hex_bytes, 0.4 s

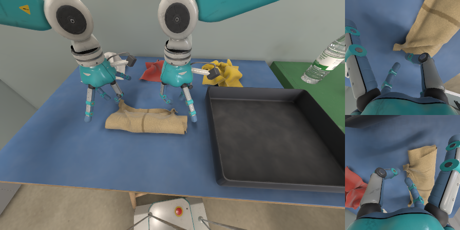R 11 284 286, -1 100 -1, -89 -1 -46, 19, tips 0 -16 123, 96 0 108, 0 16 123, -97 0 108. L -188 289 292, 1 100 0, 92 0 -38, 19, tips 0 16 123, 96 0 108, 0 -16 123, -93 0 111. Base. Head -9 52. Camera 343, 0 79 62, 100 0 0

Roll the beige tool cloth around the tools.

8018527CF7FE80772450A8006788038008008008009908028008008007A678E7DE7C47DE5B24B68009BA80480080080080064F801800800800800800800800800
